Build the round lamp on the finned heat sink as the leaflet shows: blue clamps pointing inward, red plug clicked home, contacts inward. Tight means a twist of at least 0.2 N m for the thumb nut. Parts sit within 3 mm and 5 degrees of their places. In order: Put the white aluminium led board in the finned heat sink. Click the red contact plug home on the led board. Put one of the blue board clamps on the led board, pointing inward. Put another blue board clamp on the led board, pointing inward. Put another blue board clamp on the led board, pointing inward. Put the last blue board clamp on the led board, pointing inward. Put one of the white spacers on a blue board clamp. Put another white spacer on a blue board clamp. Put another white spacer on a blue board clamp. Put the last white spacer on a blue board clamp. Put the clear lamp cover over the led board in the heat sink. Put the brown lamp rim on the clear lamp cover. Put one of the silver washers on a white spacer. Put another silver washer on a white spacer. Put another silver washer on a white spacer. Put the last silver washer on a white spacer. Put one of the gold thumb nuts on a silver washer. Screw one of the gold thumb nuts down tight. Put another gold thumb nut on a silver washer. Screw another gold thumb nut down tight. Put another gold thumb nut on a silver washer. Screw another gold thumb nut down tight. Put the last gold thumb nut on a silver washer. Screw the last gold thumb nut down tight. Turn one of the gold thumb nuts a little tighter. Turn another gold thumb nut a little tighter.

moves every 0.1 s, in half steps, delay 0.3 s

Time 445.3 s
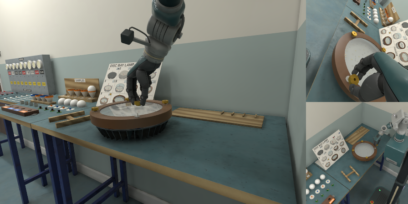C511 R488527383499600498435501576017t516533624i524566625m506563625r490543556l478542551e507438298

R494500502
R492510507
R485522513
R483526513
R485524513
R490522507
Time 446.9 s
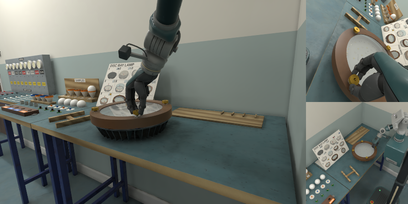C511 R485535387500600498436501576018t515532623i523567626m506564625r490543556l478542551e508444302

R492502496500540500500t505512497m500497499
R492502498500540500500
R492502498500538500500
R492502498500536500500t505511497
R492502498500536500500
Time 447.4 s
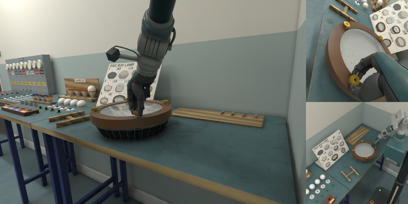C511 R485536387499600498461501592017t514532624i523565625m507563625r490543556l478542551e507442299

R492502499500536500500
R492502499500538500500
R492502499500540500500
R492502499500542500500
R492502499500546500500
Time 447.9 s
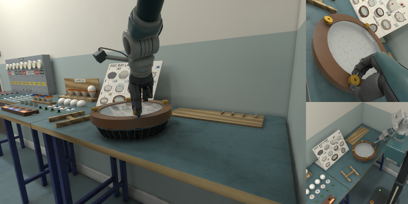C511 R485536386499600498494502600017t514532624i523566625m507563625r490543556l478542551e507442297

R492502501500552500500
R494500502502562498500
R494500502502572498500
R494500504500584498500e502560534
R494500504500592498500
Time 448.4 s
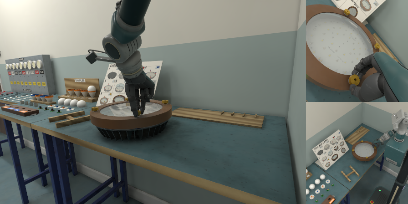C511 R485536386499600499539501592017t514532624i523566625m507563625r490543556l478542551e506447299

R496500504500594498500
R496500504500594500500
R498500504500594500500
R498500504500586498500e478572561
R498500504498556498500
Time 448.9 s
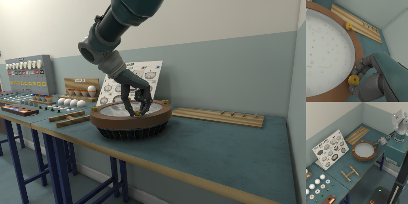C511 R484536386499600499596501527017t515532624i523566625m507563625r490543556l478542551e504467311

hold
Rt506510497m499497499
hold
Rt504508498i499495499m500498499
R498500504500496498500t501503500i500498500m501500500
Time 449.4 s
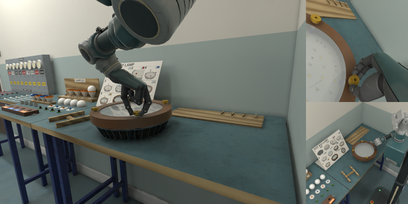C511 R484536387499600498600501495017t515532624i523566625m506563625r490543556l478542551e501477319

R498498504500486498500t499500500i500501500m501501500
R500498502502450500500t499499500i500501500m500502500
R500500502502412502500t500498500i500502500m500502500
R498500500500392500500t500498500i500503500m500502500
R498498498500390500500t500496500i500504500m500505500r500499501l500499501
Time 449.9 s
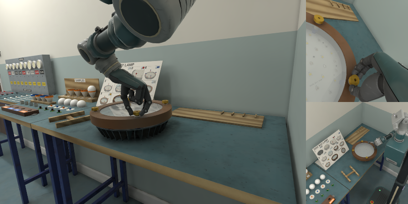C511 R484536387500600498599500511021t514530624i523567626m507565625r490543556l478542551e503473316

R498498496500392500500t499495500i500502500m500504500r500499502l500500503
R498498498502396502500t500495500r500498506l500499503
R498498498502408502500t500497500r500499504l501498506
R500498500500424502500r500497504
R500500500500440500500r500498503l500500503
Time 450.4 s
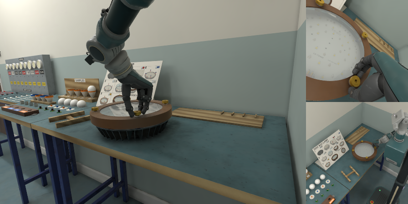C511 R484536387500600498546502589031t515524624i523571626m506570625r490542559l478541553e506449300

R500498502502452500500r500499503l500500502
R498498500502458500500
R498498500500462500500
R498500498500464500500r500501501l501500501
R498500500500466500500r500501501
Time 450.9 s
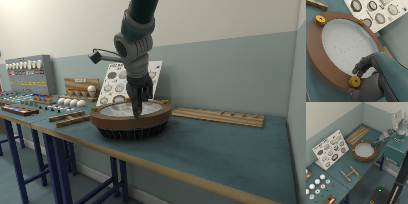C511 R484536387499600499492501600032t515523624i523571626m506570625r490539564l478539559e507442297

R496500500500464500500r500501501
R496500500500462500500r500500501
R496500500500460500500
R496500500500454500500
R494498500500440502500e510510527
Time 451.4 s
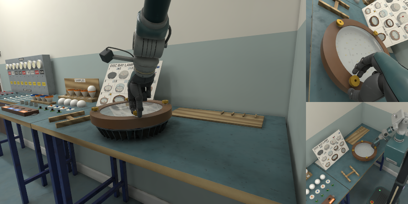C511 R485536387499600499460501592032t515523624i523571626m506570625r490540565l479539560e507442299

R494498502500426502500
R496498504502410500500
R496500500500398500500
R498498500500392500500
R498498500500390500500
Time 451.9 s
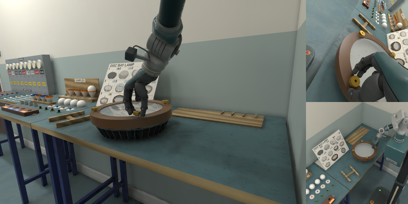C511 R484536387499600499415499553032t515523624i523571626m507570625r490540566l479539560e510447308

R496498500500388500500
R496500500498388500500e503526584
R498500500498390498500
R498500500500390498500
R498500500500388498500e496508566
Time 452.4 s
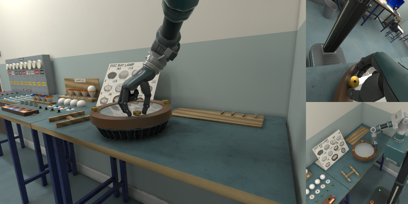C511 R484536387498600499411497455032t515523624i523571626m507570625r490540566l479539560e512456329

R498500500500388498500
R498500500500390498500e499490548
R496500500500396498500e503470548
R496498500500434498500
hold
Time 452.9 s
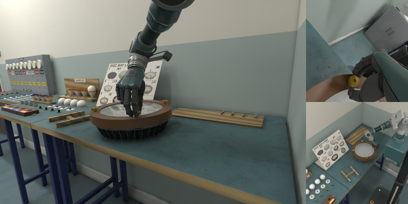C511 R484536387498600498492498400032t515523624i523571626m506570625r490540566l479539560e511458345

hold
hold
R500500500500500500500t500503500i500496500m500497500
R500500502t500505500i500494500m500495500
R500500502500504500500i500494500m500495500
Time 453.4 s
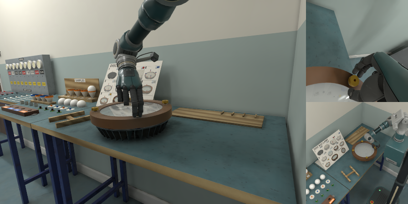C511 R484536387499600498521498402032t515523624i523571626m506570625r490540566l479539560e511455349

R500500500500510500500t500504500i500494500m500495500
R500500500500520500500t500504500i500499500m500499500
R498500500502534498500t500504500e502496492
R498500500502564498500t500504500
R498500500500594500500t501502499i500495499m500496499
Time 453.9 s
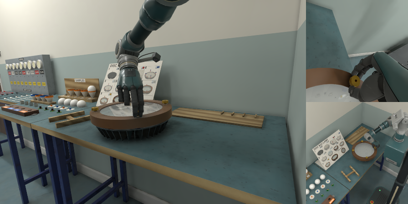C511 R485536387499600498513498401021t515529624i524564626m507565626r490540566l479539560e511455348

R498502498500610500500t502506498i499491498m500494498r500501498l500500498
R500502496500614500500t502509497i499490497m499492497r500500497e506494438
R498500498502612500500t502510497i499492498l500500497
R498500500502612498500t503511497m500495498r500500497
R498500498500612498500r500500497l501500498
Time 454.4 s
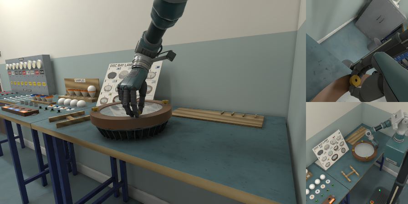C511 R485536387499600498435498424019t514530624i524563626m507564625r490540564l479540558e513455338

R498500498500612500500r500500497l501501498
R498500498502612500500e492466409
R498500498502610498500r500500497l500500498
R496500500502598498500
R496500500502586498500r500501497l500500498
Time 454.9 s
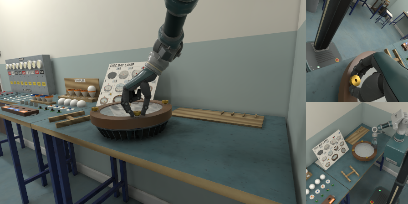C511 R485537387499600498402499518018t514530624i524563626m507564625r491540560l479540555e512450316

R496500500500570498500
R496500500500558500500
R498500500502550500500r499501499l500501498
R498500500500544500500
R496500500500540498500
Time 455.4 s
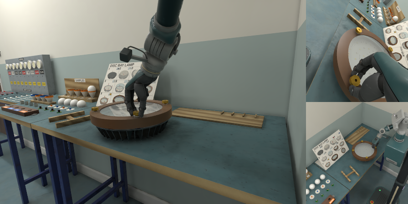C511 R485537387499600498440501580018t515530624i524563626m507564625r491541557l479540553e509443303

R496500500500536498500m499496499r500502499
R496500500500534500500
R496500500500534500500
R496500500500536500500
R498500500500538500500
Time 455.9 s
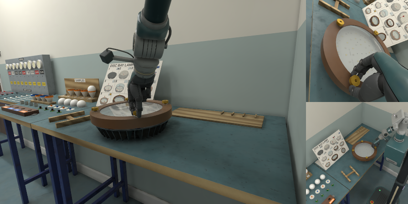C511 R485537387499600499473501596018t515530624i524563626m506563625r490543556l478541551e508441299

R498500500500540500500
R498500502500542498500
R498500502500546498500
R498500502500552500500
R498500502500564500500
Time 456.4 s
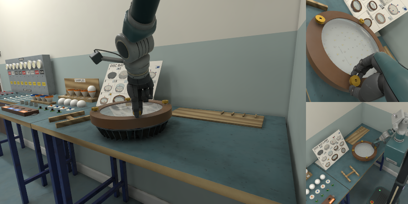C511 R485537387499600499508501600018t515530624i524563626m506563625r490543556l478541551e507442298

R498500502500574500500e504536528
R498500502500586500500
R498500504500596498500
R498500502498598498500
R498498502498598500500
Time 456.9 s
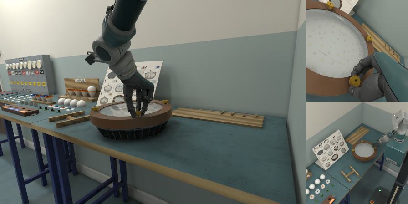C511 R485537387498600499564502576018t515529624i524562626m506563625r490543556l478541551e508451304

R498500502498598500500e488572569
R498500502498590500500t504513497i498494498m500497499l500501500
R498498502498556500500
R498500500498522500500
hold
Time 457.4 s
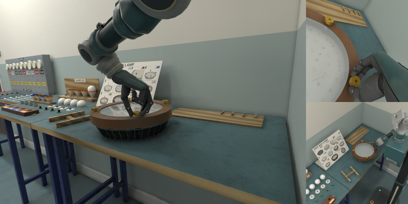C511 R485536387499600500600501499018t514529624i524561625m506563625r490543556l478541551e505471321

Rt502508498i499496499m500498499
Rt501506498i500497499
R496498500500496500500t500502500i500499500m500499500
R496498498500486500500t500499500i500501500m500501500
R496498498500448500500
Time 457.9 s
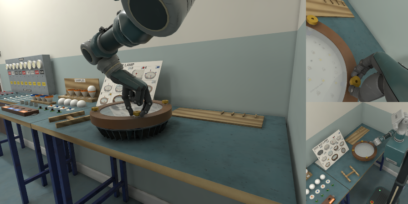C511 R485537387499600499599501489018t516529624i523561625m506564625r490543556l478542551e504473323

R496498498500410500500t500499500i500502500m500502500
R496498496500390500500t500498500i500502500m500503500
R496498496502386500500t499495500i500507500m500506500r500499501l500499501
R496498498502386502500r500499502
R496498498500390502500t499497500m500503500r500498506l501498505
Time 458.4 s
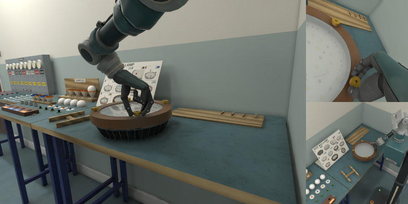C511 R485536387499600498590502544023t516527625i524564626m506566625r490543556l478542551e507461311

R498498500500406502500r500499504l501499503
R498500500502422502500r500497504l501498506
R498498500502436500500r500499505
R498498500502448500500l500499504
R498498500502458500500
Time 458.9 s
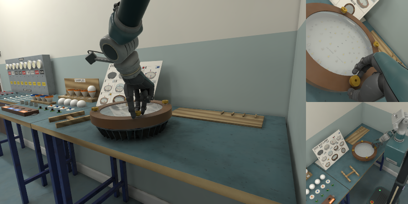C511 R484537387498600498520503598033t515523625i524570626m506571625r490541561l479540555e507444299

R498498500500462500500r500500502
R498500498500464500500
R498500500500466500500
R496500500500466500500
R494500500500464500500
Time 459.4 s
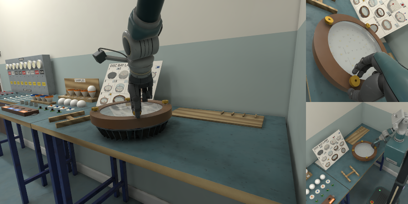C511 R485536387499600498477501597033t515523625i524570626m506571625r490540566l478539559e507441299

R496500500500460500500
R496498500500456500500
R494498500500446500500e508510525
R494498502500432502500
R496498502502412502500
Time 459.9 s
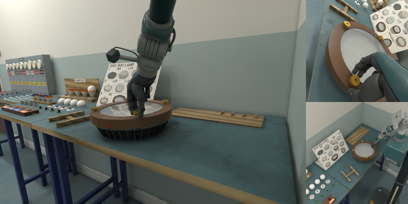C511 R485537387499600498447501585033t515523625i524570626m506571625r490540566l478539559e508442302

R496498502502398500500
R496498502500390500500e515532577
R496500500500388500500
R498500500500386500500e510522593
R498500500500386500500
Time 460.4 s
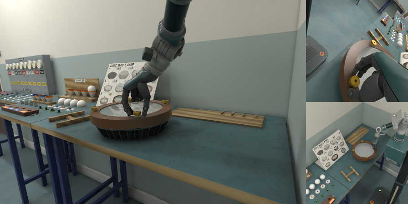C511 R485536387499600499402499519033t515523625i524570626m506571625r490540566l478539559e512449316

R498498500500388498500
R496500498500388498500
R496500498500386498500e496506570
R498500500500386498500
R498500500500388498500
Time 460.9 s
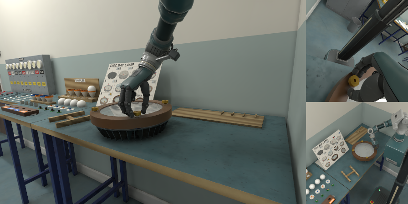C511 R485536387498600500434498425033t515523625i524570626m506571625r490540566l478539559e513454338

R498500500500396498500
R498500500500434498500
R496500500500474498500
hold
hold
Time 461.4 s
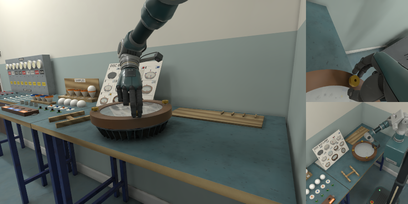C511 R485536387498600499519499402033t515523625i523570626m506571625r490540566l478539559e512454349

R498498500t500503500i500496500m500497500
R500498500500502500500t500506500i500494500m500495500
R500498500500506500500i500494500m500495500
R498500500500510500500t500505500i500494500m500495500e502492500
R498500500500518500500t500505500i500498500m500495500
R498498500500532500500m500495500
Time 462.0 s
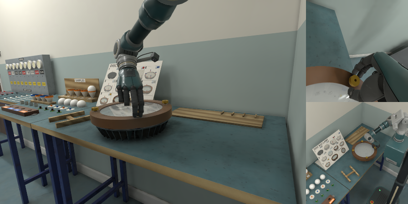C511 R485536387499600499520499402025t515526625i524566626m506567625r490540566l478539559e512454349

R498500500502566498500t500502499i500496499m500499499
R498502500500596498500t501506498i499493498m500497498r500501498l501500499
R498502498500610500500t502508497i499492498m500495497r500500497l501500497
R498502498500612500500t502510497e506496440
R498500498500612500500t503510497m500494498r500500497
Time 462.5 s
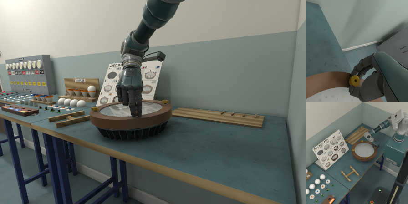C511 R485536387499600499482499402020t514529625i524564626m506564626r490540566l478539559e512454345

R498500500500612500500t503511497r500500497l501501497
R498500498500612498500
R498500498502612498500i499493498r500500497e496474412
R496500498502612500500r500500497l500500498
R496500498502610500500
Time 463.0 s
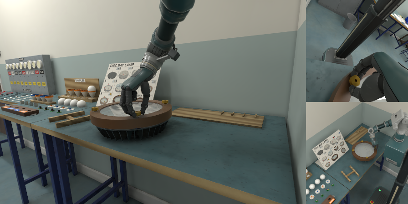C511 R485537387499600498406499467018t515530624i524563626m506563625r491540561l479539555e513452326

R496500498500598500500
R496500500500584498500i498493498r499501498l500501499
R496502500500570498500
R496500498502558498500
R496500498502550500500m500496498r500501499l500501499
